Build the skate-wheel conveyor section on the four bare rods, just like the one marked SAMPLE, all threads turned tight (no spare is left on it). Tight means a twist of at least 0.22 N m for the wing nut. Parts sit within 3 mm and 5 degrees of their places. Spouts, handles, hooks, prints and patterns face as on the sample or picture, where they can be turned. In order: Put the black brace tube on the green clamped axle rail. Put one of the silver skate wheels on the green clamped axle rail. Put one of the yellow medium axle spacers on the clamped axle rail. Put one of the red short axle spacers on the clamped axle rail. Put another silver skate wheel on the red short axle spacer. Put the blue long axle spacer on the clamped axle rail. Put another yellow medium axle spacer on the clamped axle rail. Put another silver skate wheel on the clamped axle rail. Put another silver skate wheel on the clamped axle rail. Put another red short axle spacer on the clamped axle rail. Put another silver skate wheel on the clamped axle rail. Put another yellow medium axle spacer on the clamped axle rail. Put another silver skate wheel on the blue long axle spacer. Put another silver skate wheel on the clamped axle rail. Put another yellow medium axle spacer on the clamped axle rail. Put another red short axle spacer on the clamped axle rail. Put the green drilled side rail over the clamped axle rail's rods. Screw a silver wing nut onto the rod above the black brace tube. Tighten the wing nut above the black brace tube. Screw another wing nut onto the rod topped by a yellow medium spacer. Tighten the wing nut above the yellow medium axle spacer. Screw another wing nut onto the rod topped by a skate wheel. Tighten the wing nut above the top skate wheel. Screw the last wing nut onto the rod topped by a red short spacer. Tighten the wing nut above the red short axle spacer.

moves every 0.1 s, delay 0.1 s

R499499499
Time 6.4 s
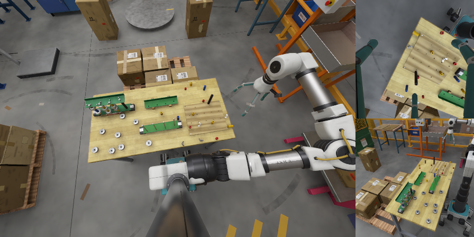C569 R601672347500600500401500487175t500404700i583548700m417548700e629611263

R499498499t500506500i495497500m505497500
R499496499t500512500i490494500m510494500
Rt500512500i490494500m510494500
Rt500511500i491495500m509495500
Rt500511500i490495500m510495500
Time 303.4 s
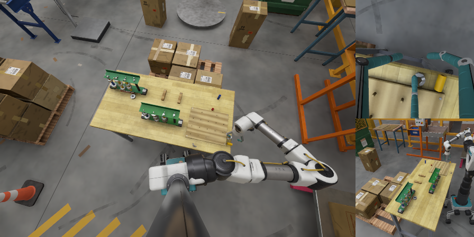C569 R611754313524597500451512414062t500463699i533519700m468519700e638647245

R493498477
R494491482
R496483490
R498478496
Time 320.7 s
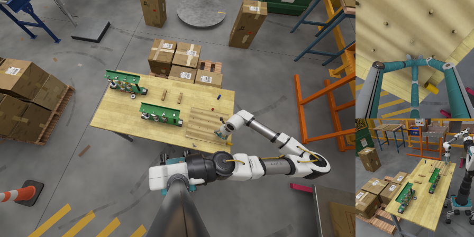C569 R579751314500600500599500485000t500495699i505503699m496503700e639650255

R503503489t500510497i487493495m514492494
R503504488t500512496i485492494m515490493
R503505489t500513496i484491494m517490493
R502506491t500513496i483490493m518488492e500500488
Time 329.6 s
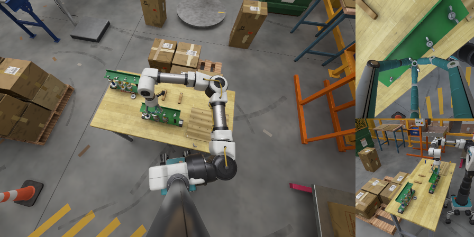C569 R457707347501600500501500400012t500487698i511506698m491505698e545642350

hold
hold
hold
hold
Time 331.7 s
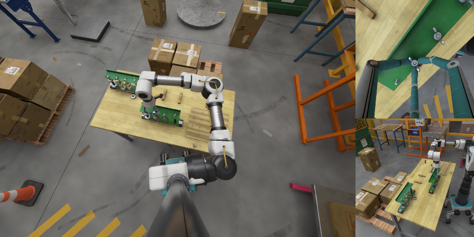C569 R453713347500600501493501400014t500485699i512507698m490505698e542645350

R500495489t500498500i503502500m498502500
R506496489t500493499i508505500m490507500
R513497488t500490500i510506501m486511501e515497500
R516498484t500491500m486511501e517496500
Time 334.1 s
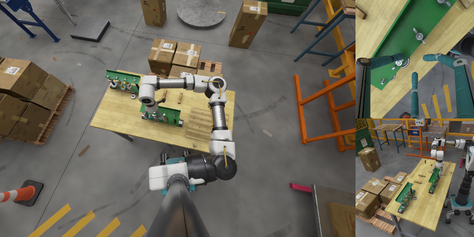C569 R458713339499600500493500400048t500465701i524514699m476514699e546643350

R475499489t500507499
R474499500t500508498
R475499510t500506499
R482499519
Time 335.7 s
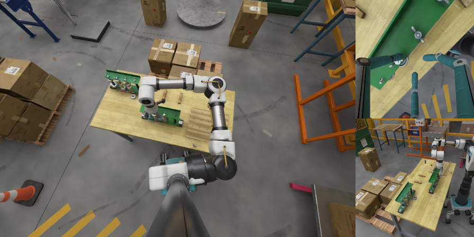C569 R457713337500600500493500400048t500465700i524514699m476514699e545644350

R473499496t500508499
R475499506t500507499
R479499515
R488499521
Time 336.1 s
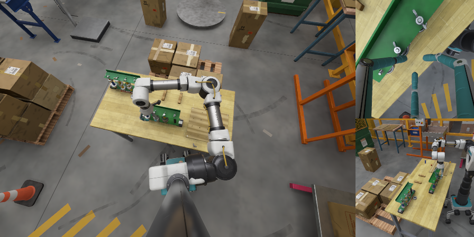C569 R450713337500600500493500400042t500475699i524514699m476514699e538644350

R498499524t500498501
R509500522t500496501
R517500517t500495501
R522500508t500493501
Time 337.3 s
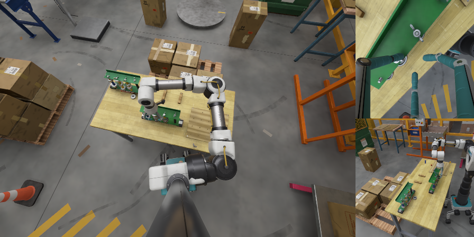C569 R456713337500600500493500400048t500465700i524514699m476514699e544644350

R473499502t500508499
R477499511
R483499519
R495500522
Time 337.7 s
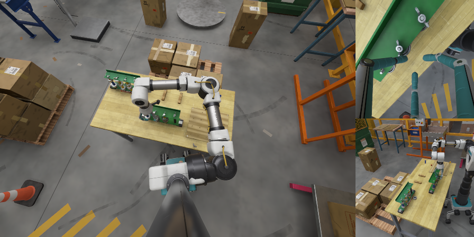C569 R450713337500600500493500400042t500475699i524514699m476514699e537644350

R505500521t500497500
R508500515t500496501
R506498508t500494501
R503493503t500494501
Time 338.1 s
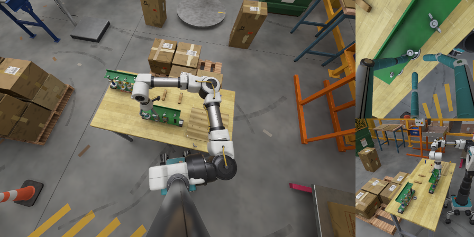C569 R450713343500600500493500400041t500476698i524514699m476514699e538644350

R501488501t500494501
R507484507t500495501
R512484512t500496501
R513487512
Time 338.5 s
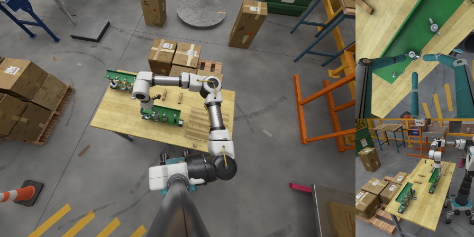C569 R452710345500600500493500400044t500471700i524514699m476514699e540643350

Rt500501500
Rt500503499
hold
hold
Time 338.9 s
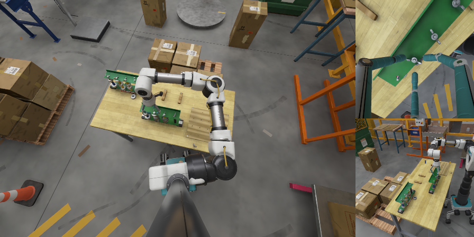C569 R454708348500600500493500400044t500471699i524514699m476514699e543642350

hold
hold
R499500499501479500500t500505500i495498500m505497500
R498501499501457500500t500510500i491495500m509494500
R498501499500439499500t500504500i495497499m505497499
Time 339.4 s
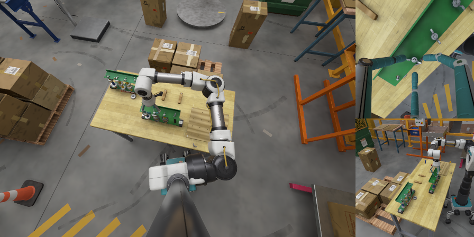C569 R454708348500600500496500400042t500473699i523513699m477514699e543642350

R498502499500435499500t500512496i483490494m516490494
R499505499500451499500t500503500i498499500m502499500
R499509499500471500500t500506499i493496499m507496499
R500512499t500514496i485491494m516491494
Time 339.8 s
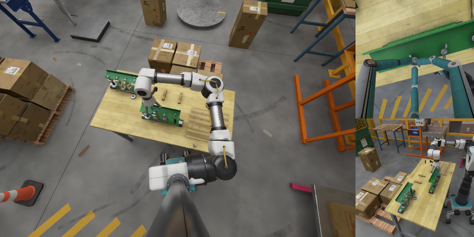C569 R454709348500600500556500417012t500485697i509505696m490505696e542643350

R499513499t500499501i501501501m499501501
R499510499i509505504m491505504
R499507499500503500500t500491504
R500504499500518500500t500495502m493505502
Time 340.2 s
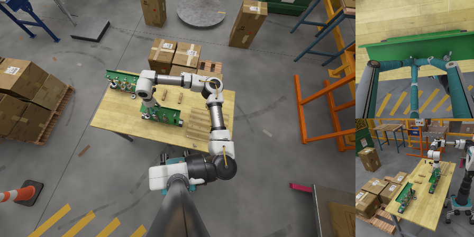C569 R454713348500600500564500423011t500486698i510506698m490504698e542646350

R500501499500536500500t500499500m498502500
R499499498501551500500m500501500
R499499498501558500500m501500500
R499499499500561500500
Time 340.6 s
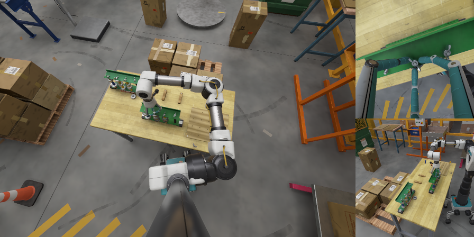C569 R454714348500600500540500408023t500482700i515508700m484509700e543646350

R500499499500562500500
R501499499500562500500t500502500
R502499498500559500500
R503499498500544500500t500503500
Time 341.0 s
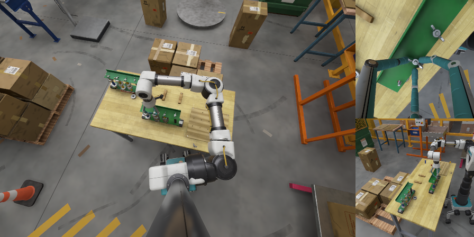C569 R454714348500600500476500403023t500481700i515508700m485509700e543645350

hold
hold
hold
hold
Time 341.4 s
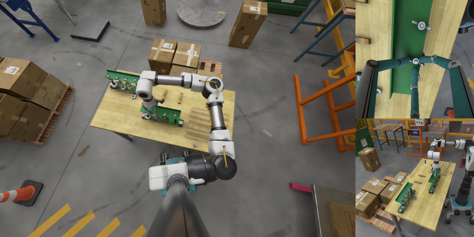C569 R454714348499600501442500418022t500483700i516509700m485509700e544645350

Rt500500499i498500499
R505500495499502499500t500503499m502498500
R506500494499510499500t500507498i491496497m507495498e502498500
R508499493499518499500t500514495i482490493m516490493
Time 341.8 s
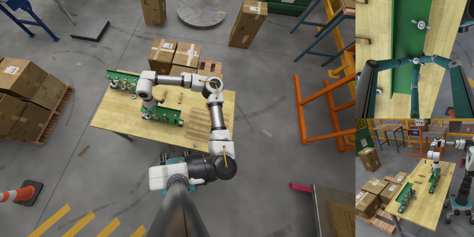C569 R454714348499600501442500419022t500483699i517509700m486509700e544645349

R508499493500518500500t500520492i473485488m524487488
Rt500518493i475486489m516491492
Rt500515495i477488491m508495497
R508499490t500514496i477489492m506496498
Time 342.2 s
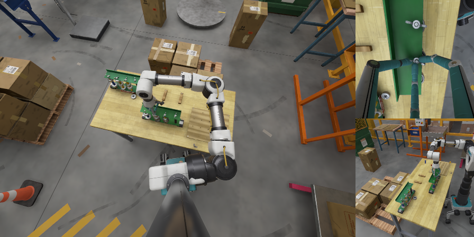C569 R455714348499600501430500429009t500487698i517508699m499501694e545643349

Rt500513496i478490492m505497498
Rt500512496i479491493m503498498
R507499491499498499500t500508497i485493495m501499499
R504499494499483499500t500503499i495498499m500499500
R500499498500469499500t500499500i501500500m499500500
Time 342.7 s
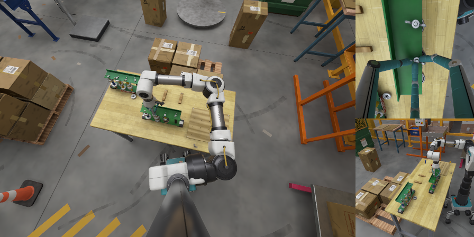C569 R455714348499600501429500429009t500488698i518508700m499501694e546643348

R499496499500470500500t500499500i501500500m499501500
R499492500500480500500t500498500i503500500m499502500
R501485500t500498500i503501500m498502500
R502481498t500497500i502501500
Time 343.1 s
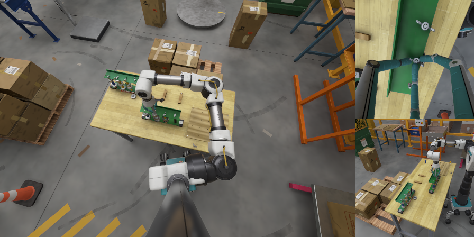C569 R453713349500600500451500413012t500486698i519508700m498502695e542644350

R501484497i499500500
R500490497i498499500m497501501
R499496498t500499501i497500500m492504503
Rt500498501m490505504
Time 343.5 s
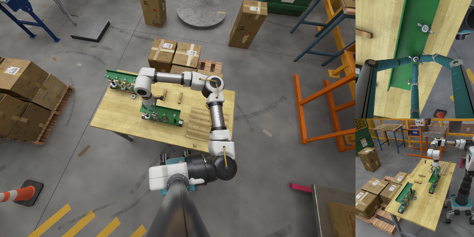C569 R453708349500600500454500411016t500483698i519509700m496503695e542641350

Rm491505503
hold
R499498499
R499492499m498501501
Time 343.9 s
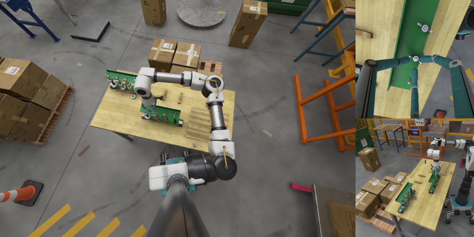C569 R453708349500600500454500411025t500481699i517509700m485509699e542641350

R499485499
R499480498
R499478498
R499483498
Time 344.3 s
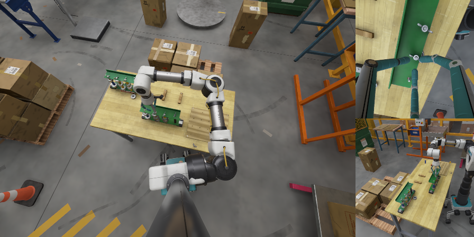C569 R453705349500600500454500411026t500481699i517509700m483510700e542640350

hold
hold
hold
hold
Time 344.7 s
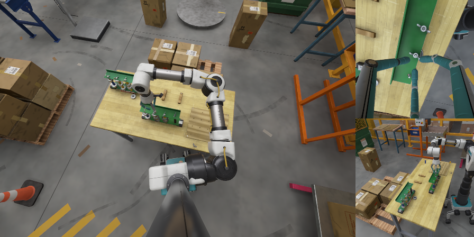C569 R453701349500600500454500411026t500481699i517509700m483510700e541638349

hold
B494504500
B483512500
B471522500
B462531501
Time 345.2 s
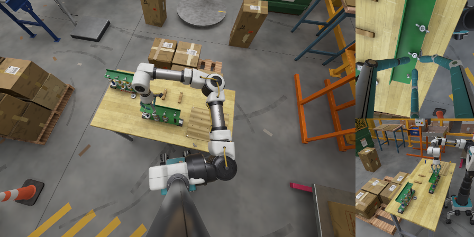C569 R452701348500600499454499411026t500481699i517509700m483510700e539638347

B455536501
B450539501
B450538500
B453535500
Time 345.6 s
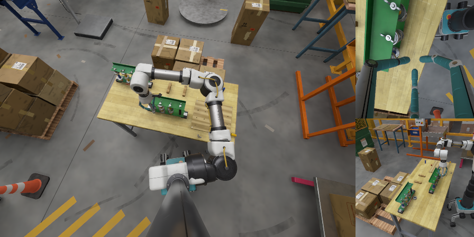C569 R451701348500600500454500411026t500481699i517509700m483510700e538637348

B460529501
B470522501
B482513500
hold
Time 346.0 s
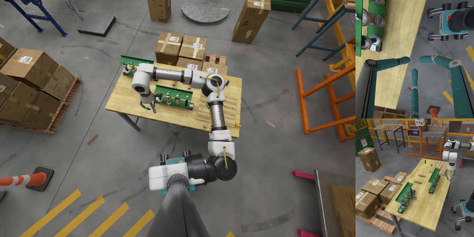C569 R454701349500600500454500411026t500481699i517509700m483510700e544638351

hold
hold
hold
hold
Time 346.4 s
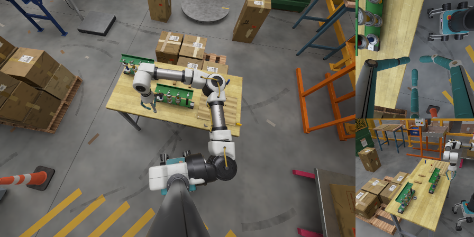C569 R455701349500600500454500411026t500481699i517509700m483510700e544638349

hold
hold
hold
hold
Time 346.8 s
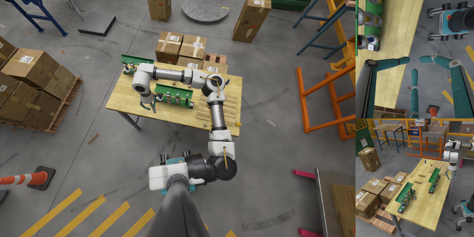C569 R453701349500600500454500411026t500481699i517509700m483510700e541638349

hold
R506502498t500496500i502502500m497502500
R513506497500500499500t500490500i507505500m492505500
R527512495500500498500t500486500i512508500m488507500
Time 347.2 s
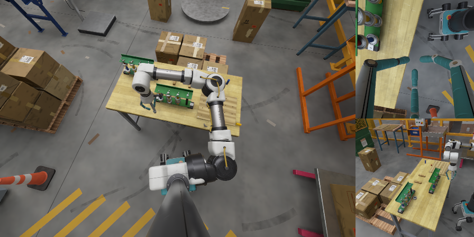C569 R454701349500600500454500411030t500479699i518510700m482511700e542638349

R539517493500500497500t500486500i513508500m488507500
R551522491500501496500
R559525490500501496500
R563527489500501495500
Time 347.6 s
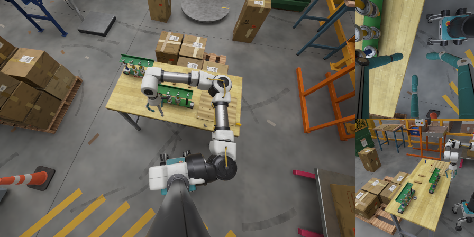C569 R466707347503600500454501411061t500463699i532519700m469518700e551640349

R565528489500501495500
R565529489500501495500
R565528489500501495500
R564528489500501495500
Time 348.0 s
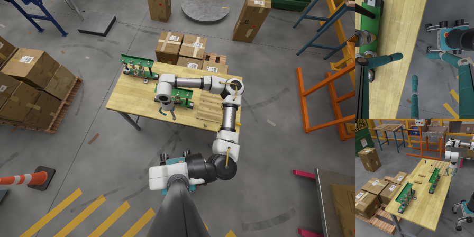C569 R484715344507600500453503412062t500463699i533519700m468519700e568644347

R564528488500501495500
R564528489500501495500
R565528489500501495500
R565528489500501495500e556510469
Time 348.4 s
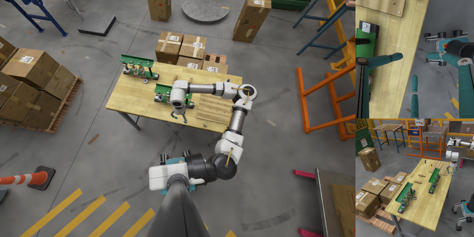C569 R507725341512599500452506413062t500463699i533519700m468519700e585649341

R565528489500500495500e553510466
R564528489500501495500e552509463
R564528489500501495500e550509460
R564528489500501495500
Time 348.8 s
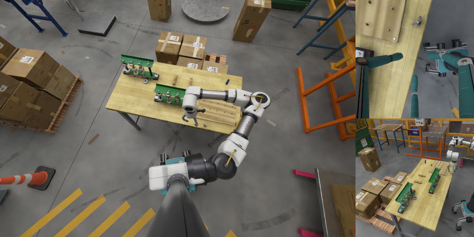C569 R525733338516599500452508413062t500463699i533519700m468519700e601652332

R564528489500501495500
R561526489500500495500
R556524490500500495500
R544519492
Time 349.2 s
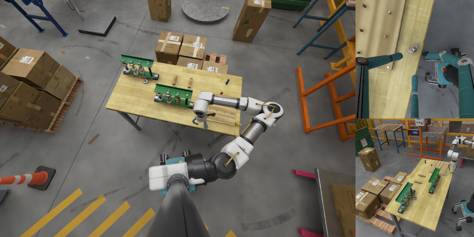C569 R548743335521598500451511413062t500463699i533519700m468519700e615655318

R532514494500501497500
R518508497
R508503498
R502500499
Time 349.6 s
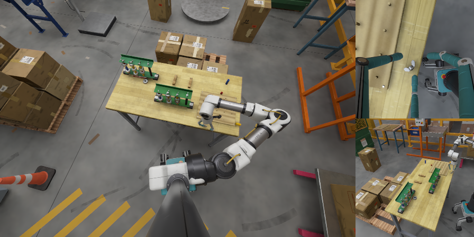C569 R558748333524597500451512413062t500463699i533519700m468519700e622657309

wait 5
R498499499
hold
hold
hold
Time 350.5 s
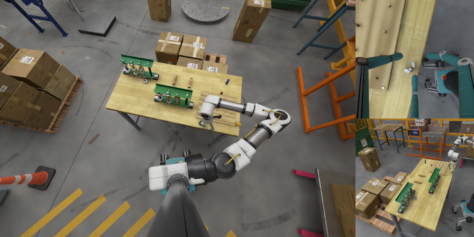C569 R558748333524597500451512414062t500463699i533519700m468519700e623657309

hold
R498502502501499500500
R498506505
R498512505
R499516503
R501517501
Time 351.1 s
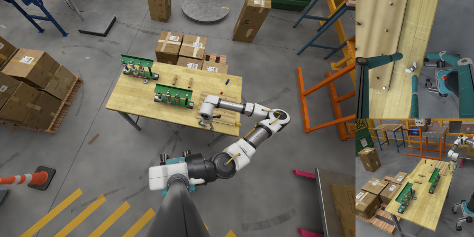C569 R558750335524597500452512413062t500463699i533519700m468519700e622657310

R505515501e504501495
R511509502
R515503504
R514493503
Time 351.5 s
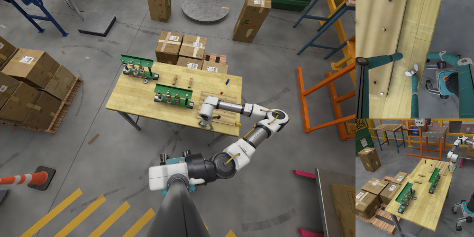C569 R559754335524597500452512413062t500463699i533519700m468519700e622658309

R509484501
R503478500
R499477499
R498483499
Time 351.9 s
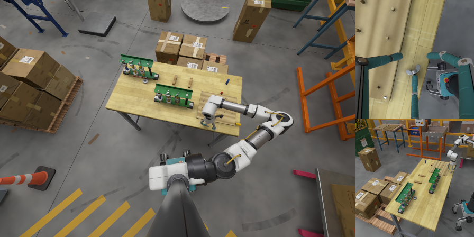C569 R563751336524597501452512413062t500463699i533519700m468519700e625656306

hold
hold
hold
hold
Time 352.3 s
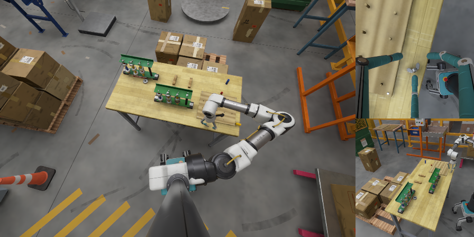C569 R563747336524597501452512413062t500463699i533519700m468519700e625655305

R498499498499497501500t500503500i497498500m503498500
R497498498499494503500t500505500i495497500m505497500
R495497498497488506500t500505500
R494496498497482508500t500505500i495497500m505497500
R492496499496476511500t500505500i495497500m505497500
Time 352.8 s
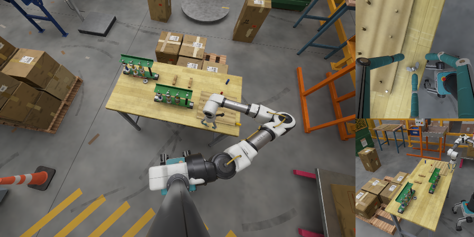C569 R562747336522598500456510411053t500467700i529517700m472516700e626655304

R490496499496472512500t500505500i495497500m505497500
R490496499497471513500t500505500i495497500m505497500
R491496498498473512500t500505500i495497500m505497500
R493496498499479509500t500505500i495497500m505497500
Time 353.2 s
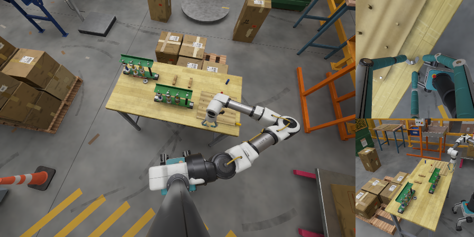C569 R559746336510600500481502402039t500473699i523513700m478513700e629655298

R495497498500484507500t500505500i495497500m505497500
R496498499t500505500i495497500m505497500
R497499499500495502500t500505500i495497500m505497500
R498499499t500505500i495497500m505497500
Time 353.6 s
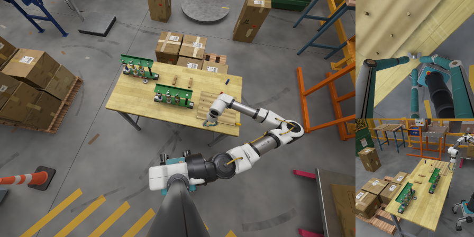C569 R556746336501600501501501400025t500480699i516509700m484509700e631655293

Rt500505500i495497500m505497500
Rt500505500i495497500m505497500
Rt500505500i495497500m505497500
Rt500505500i495497500m505497500
